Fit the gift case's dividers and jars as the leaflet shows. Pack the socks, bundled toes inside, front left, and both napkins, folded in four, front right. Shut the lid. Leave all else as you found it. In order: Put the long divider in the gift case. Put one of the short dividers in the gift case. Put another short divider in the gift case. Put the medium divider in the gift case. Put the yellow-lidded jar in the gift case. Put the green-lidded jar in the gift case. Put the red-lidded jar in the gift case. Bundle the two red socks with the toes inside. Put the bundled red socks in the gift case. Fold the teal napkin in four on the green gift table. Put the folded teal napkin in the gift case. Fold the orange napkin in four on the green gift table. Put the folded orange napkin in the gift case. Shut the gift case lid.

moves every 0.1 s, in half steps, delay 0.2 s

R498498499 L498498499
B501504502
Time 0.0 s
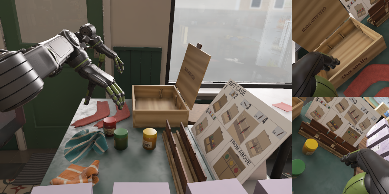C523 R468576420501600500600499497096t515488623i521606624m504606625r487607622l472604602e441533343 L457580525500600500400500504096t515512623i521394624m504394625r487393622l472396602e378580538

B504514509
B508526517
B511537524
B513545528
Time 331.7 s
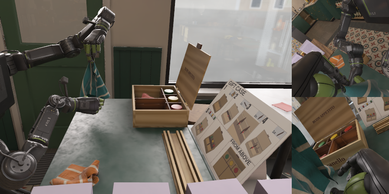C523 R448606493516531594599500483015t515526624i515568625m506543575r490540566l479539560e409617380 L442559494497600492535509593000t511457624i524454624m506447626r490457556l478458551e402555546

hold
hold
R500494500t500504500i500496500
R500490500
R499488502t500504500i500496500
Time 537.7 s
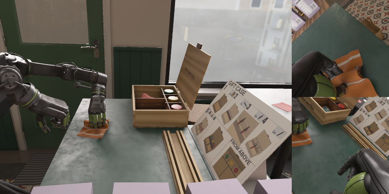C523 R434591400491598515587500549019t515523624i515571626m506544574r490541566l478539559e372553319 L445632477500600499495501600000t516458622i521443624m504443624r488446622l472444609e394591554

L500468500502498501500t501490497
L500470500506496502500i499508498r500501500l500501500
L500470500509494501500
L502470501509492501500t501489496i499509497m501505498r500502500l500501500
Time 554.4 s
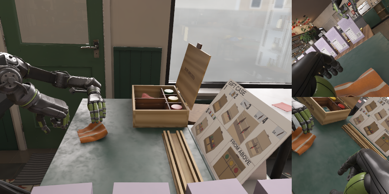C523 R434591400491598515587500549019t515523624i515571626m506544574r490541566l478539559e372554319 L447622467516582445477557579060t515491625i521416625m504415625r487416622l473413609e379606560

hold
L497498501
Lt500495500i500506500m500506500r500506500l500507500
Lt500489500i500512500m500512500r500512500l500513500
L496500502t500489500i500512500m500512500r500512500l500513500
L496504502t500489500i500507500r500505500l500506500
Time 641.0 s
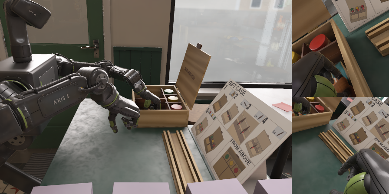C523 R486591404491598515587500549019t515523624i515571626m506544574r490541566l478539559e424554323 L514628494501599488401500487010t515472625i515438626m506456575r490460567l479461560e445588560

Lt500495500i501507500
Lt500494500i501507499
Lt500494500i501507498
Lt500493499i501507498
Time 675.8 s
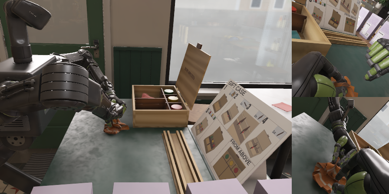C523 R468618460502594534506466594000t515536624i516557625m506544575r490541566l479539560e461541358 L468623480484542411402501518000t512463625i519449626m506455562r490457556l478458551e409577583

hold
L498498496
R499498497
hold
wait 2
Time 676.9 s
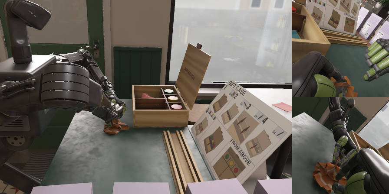C523 R467619460502594534506466594000t515536624i516557625m506544575r490541566l479539560e461541359 L468623480484542411402501518000t512463625i519449626m506455562r490457556l478458551e409577583

R496516517e514494533
R497518515e513496535
R496518514e513498532
R494518513e514502530
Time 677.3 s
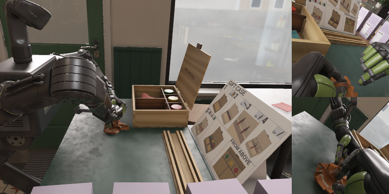C523 R467622464502594534506466594000t515536624i516557625m506544575r490541566l479539560e464539365 L468623480484542411402501518000t512463625i519449626m506455562r490457556l478458551e409577583

R495518511
R496518509
R497516508
R499512504
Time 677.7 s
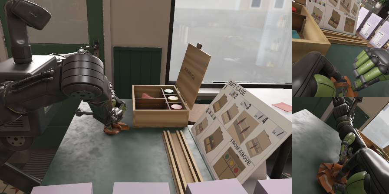C523 R466627467502594534506466594000t515536624i516557625m506544575r490541566l479539560e467539372 L468623480484542411402501518000t512463625i519449626m506455562r490457556l478458551e409577583

R499508502
hold
hold
hold
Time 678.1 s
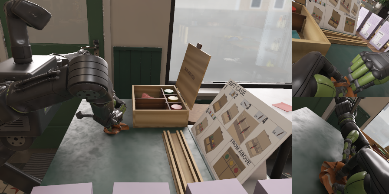C523 R466630469502594534506466594000t515536624i516557625m506544575r490541566l479539560e469541376 L468623480484542411402501518000t512463625i519449626m506455562r490457556l478458551e409577583

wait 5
R498500499
hold
R498502499
hold
R498502499
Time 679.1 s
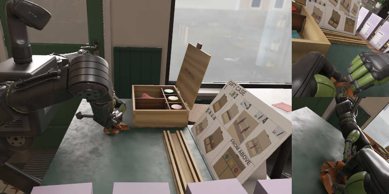C523 R466630469502594534506466594000t515536624i516557625m506544575r490541566l479539560e469541376 L468623480484542411402501518000t512463625i519449626m506455562r490457556l478458551e409577583

hold
hold
hold
L498498499
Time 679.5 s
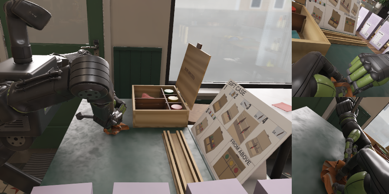C523 R466631469502594534506466594000t515536624i516557625m506544575r490541566l479539560e469541377 L468623480484542411402501518000t512463625i519449626m506455562r490457556l478458551e409577583

R498500499 L498500503502500501500
L498502511
R499500497 L498502513503500499500
R499500497 L497504515
R498500499 L496504517503500499500
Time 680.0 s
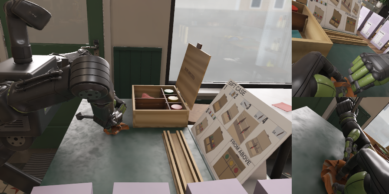C523 R466631469502594534506466594000t515536624i516557625m506544575r490541566l479539560e469541377 L468624482484543411402500518000t512463625i519449626m506455562r490457556l478458551e408576583

L497504519504500501500
L497504519506500499500
R498500499 L496504517
L496504514
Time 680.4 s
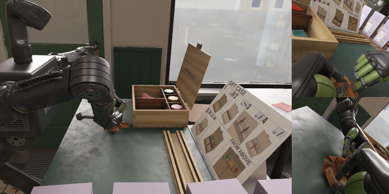C523 R466632469502594534506466594000t515536624i516557625m506544575r490541566l479539560e469542377 L467625486484545412402500518000t512463625i519449626m506455562r490457556l478458551e405575584

L498502511503500499500
R499500497 L499500504
hold
R500500500 L498498499
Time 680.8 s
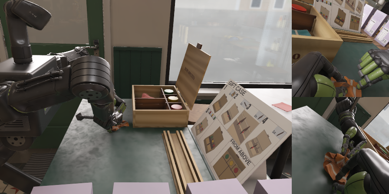C523 R466632469502594534506466594000t515536624i516557625m506544575r490541566l479539560e470542377 L467626489484547413402500518000t512463625i519449626m506455562r490457556l478458551e403574584

L498498499
R498500499
hold
R498498499
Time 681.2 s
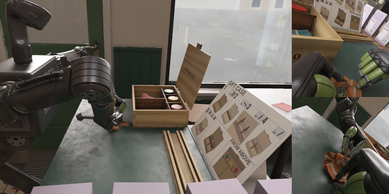C523 R466632469502594534506466594000t515537624i516557625m506544575r490541566l479539560e470542378 L467626490484547413402500518000t512463625i519449626m506455562r490457556l478458551e403573584

R499494502
R499488504501500498500
R500482507
R499484509
R498488513
R501492517
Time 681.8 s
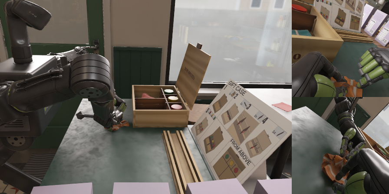C523 R466630471502594534506466594000t515537624i516557625m506544575r490541566l479539560e469540378 L467626490484547413402500518000t512463625i519449626m506455562r490457556l478458551e403573584

R501496520
R500500519
R500504514
R500508507
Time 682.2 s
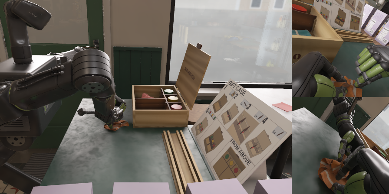C523 R467629475502594534506466594000t515537624i516557625m506544575r490541566l479539560e469539383 L467626489484547413402500518000t512463625i519449626m506455562r490457556l478458551e403573584

R499512502
R497512501
R498508499
hold
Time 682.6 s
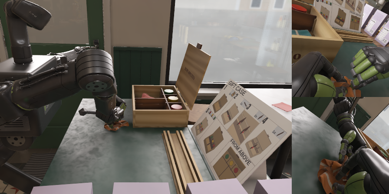C523 R467631477502594534506466594000t515537624i516557625m506544575r490541566l479539560e471540386 L467626489484547413402500518000t512463625i519449626m506455562r490457556l478458551e403573584

hold
R498500499
hold
Rt500498501
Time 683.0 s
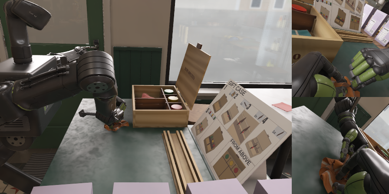C523 R467632477502594534506466594000t515537624i516557625m506544575r490541566l479539560e471540386 L467626489484547413402500518000t512463625i519449626m506455562r490457556l478458551e403573584

hold
hold
R498502499t499497501
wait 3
R499500497t500496501
hold
hold
L499498502
R499502497 L499498504
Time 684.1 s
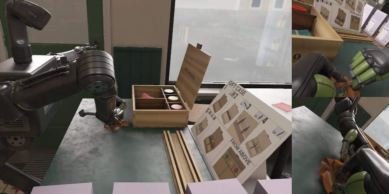C523 R467632477502594534506466594000t515537624i516557625m506544575r490541566l479539560e471540387 L467626490484547413402500518000t512463625i519449626m506455562r490457556l478458551e403573584

Rt500495500 L499498509
L497498512503500499500
L496500517
Rt499495501 L498500518
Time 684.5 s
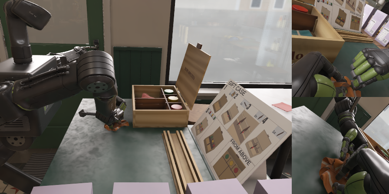C523 R467632477502594534506466594000t515537624i516557625m506544575r490541566l479539560e471540387 L467626491484547413402500518000t512463625i519449626m506455562r490457556l478458551e402573585

Rt499495502 L498500518503500499500
R498502499 L498498518
L496498517
R499502497 L497498515503500499500
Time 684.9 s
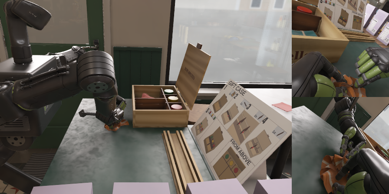C523 R467632477502594534506465594000t515537624i516557625m506544575r490541566l479539560e471540387 L467627496484549414402500518000t512463625i519449626m506455562r490457556l478458551e398573585

L500500512
L500500507
hold
hold
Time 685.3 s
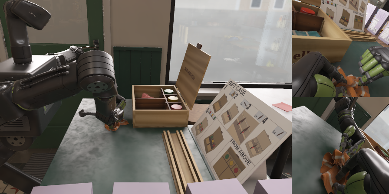C523 R467632477503594534506465594000t515537624i516557625m506544575r490541566l479539560e471540387 L466627499484550415402500518000t511463625i519449626m506455562r490457556l478458551e395573585

hold
Rt500494502
hold
Re502500501 Le494510501
hold
R499502497
Le494506498
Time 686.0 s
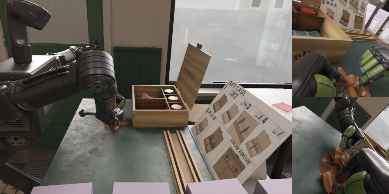C523 R467632477503594534506465594000t515537625i516557625m506544575r490541566l479539560e471540387 L466627499484550415402500518000t511463625i519449626m506455562r490457556l478458551e395574585

hold
Rt499494501
Re503502502 Le493508500
hold
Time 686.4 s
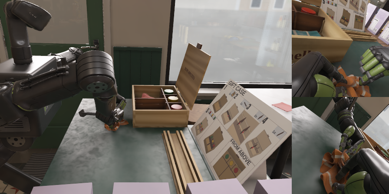C523 R467632477503594534506465594000t515537625i516557625m506544575r490541566l479539560e471540387 L466627499484550415402500518000t511463625i519449626m506455562r490457556l478458551e394575585

hold
Le497504498
Rt499494500 Le497504498
Re503502499 Le494510498
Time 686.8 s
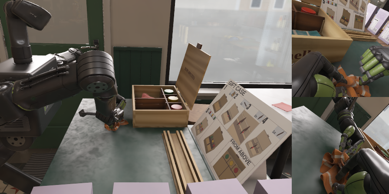C523 R467632477503594535506465594000t515536625i516557625m506544575r490541566l479539560e471540387 L466627499484550415402500518000t511463625i519449626m506455562r490457556l478458551e393576585

hold
hold
Re502504501 Le496510499
Rt499495502
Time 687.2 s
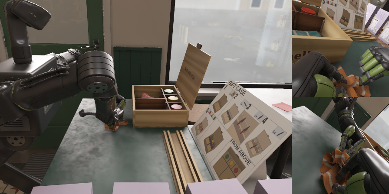C523 R467632477502594534506465594000t515536624i516557625m506544575r490541566l479539560e471541387 L466627499484550415402500518000t511463625i519449626m506455562r490457556l478458551e392577585

R499502497 L498498499
Le494508498
hold
Le492514497
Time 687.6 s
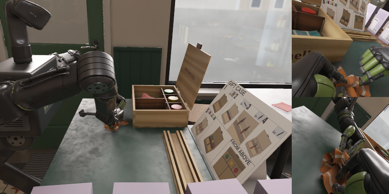C523 R467632477503594535506465594000t515536624i516557625m506544575r490541566l479539560e471541386 L466627499485550415402500518000t511463625i519449626m506455562r490457556l478458551e392579585

L500496500t505481493i501518492r499500500
L499502509503500499500t505490496i500507496m500501504r499501502l501501502
L500500514t504505499i497490500m500501508r500501505l501503504
L499496521506500499500t504513500i496481500m500499508r500502509l501502507
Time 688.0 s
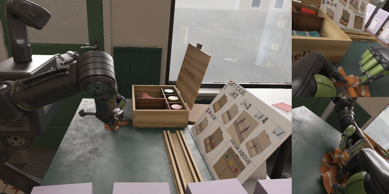C523 R467632478503594535506465594000t515536624i516557625m506544575r490541566l479539560e471541387 L466627499484550415402500518000t511463625i519449626m506455562r490457556l478458551e390581585

Rt500495502 L497496522507500500500t503514501i497482500m500501507r500502507
L499494521508500498500l500500504
L499492521508500498500t500503500i500497500m500501503r500500502
Rt500495501 L498488518508498498500r500500501
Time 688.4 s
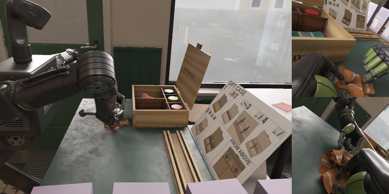C523 R467632477503594535506465594000t515536625i516557625m506544575r490541566l479539560e471541386 L466627504485553416402500518014t515473624i515433625m507456572r490459564l479461558e389577585

R499502497 L499486516508498498500i500501500
L499484516508498498500
L500484514510498499500
L501480510510498499500e497460498
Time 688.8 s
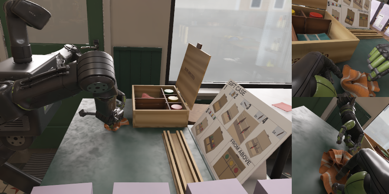C523 R467632477503594534506465594000t515536625i516557625m506544575r490541566l479539560e471541386 L466625508486558420401500517018t515476624i515430625m507457574r490459566l478461559e388570585

Rt499495500 L500478507508498498500e501456496
L499474504507498500500
L502472504508496498500
L502472504508496498500
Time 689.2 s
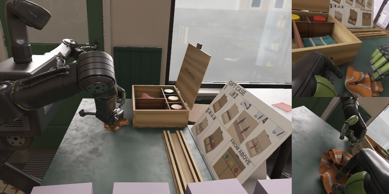C523 R467632477503594534506465594000t515536625i516557625m506544575r490541566l479539560e471541386 L466621511488564424401500515018t515476624i515430625m507457574r490459566l478461559e387561585

R498502496 L501470503507498500500e497454491
Rt500496501 L501470503507498500500e499452487
R499502497 L501472503508496498500e498452484
R499502497 L499472502508496498500
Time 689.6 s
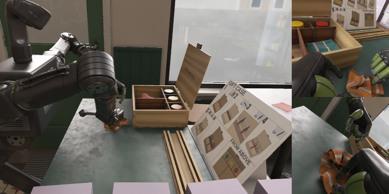C523 R467632477503594535506465594000t515536624i516557625m506544575r490541566l479539560e471541386 L466616513490568428401500513018t515476624i515430625m507457574r490459566l478461559e387552583

L499472502508498498500
L501476503506498499500
Rt500496502 L502480501503498499500e498474489
L500490500503498499500
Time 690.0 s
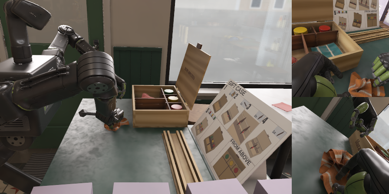C523 R467632477503594535506465594000t515536624i516557625m506544575r490541566l479539560e471541386 L466610514493573432401500511018t515476624i515430625m507457574r490459566l478461559e386542579

R499504497
hold
hold
R499502497
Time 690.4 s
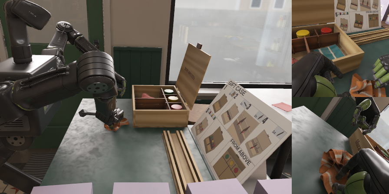C523 R467632477503594535506465594000t515537625i516557625m506544575r490541566l479539560e471541386 L467608515494574433400500509018t515476624i515430625m507457574r490459566l478461559e385538578

hold
L501498498
hold
Rt499496500
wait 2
R499496497t499492501i499503500
R499488494t500479501i499515500
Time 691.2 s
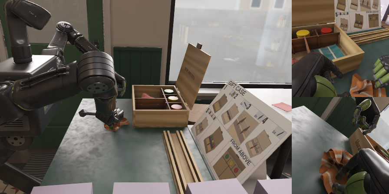C523 R467632477502594534506465594000t515536624i516557625m506544575r490541566l479539560e471541386 L467608515494574433400500509018t515476624i515430625m507457574r490459566l478461559e385538578

R499478494t500477500i499514500
R500468493t500481499
R500460493t500496499
R503456495t500506500
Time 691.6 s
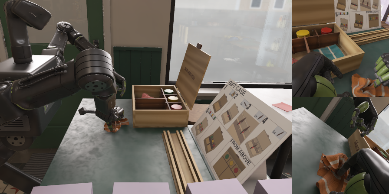C523 R467629477502594534506466594026t515516625i515570625m506544575r490541566l479539560e470539385 L467608515494574433400500509018t515476624i515430625m507457574r490459566l478461559e385538578

R506458502497498501500t501508500
R510460507t500506500
R514460512496496499500
R517460514494496501500
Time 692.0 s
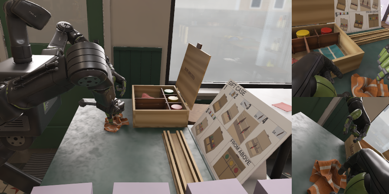C523 R468620477502594533505467594024t515519624i515572625m506544575r490541566l479539560e467534381 L467608515494574433400500509018t515476624i515430625m507457574r490459566l478461559e385538578

R518462516494496501500
R518464516494496501500
R516466515496498499500
R515470514496498499500
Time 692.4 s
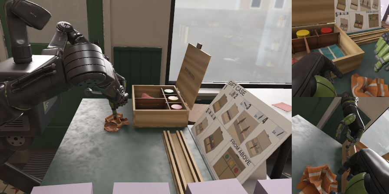C523 R472612480501596529502471596022t515521624i515572625m506544575r490541566l479539560e466534378 L467608515494574433400500509018t515476624i515430625m507457574r490459566l478461559e385538578

R510478511
R506486506498498499500
R502492501
R501496498500500500500
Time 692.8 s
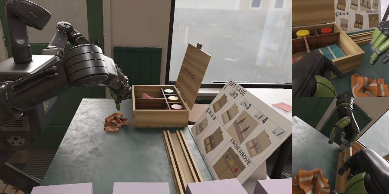C523 R474606483500597526501474597022t515521624i515572625m506544575r490541566l479539560e467535379 L467608515494574433400500509018t515476624i515430625m507457574r490459566l478461559e385538578

R499498497
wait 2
R501498498
R505498496 B498501500
R506498494 B496502500
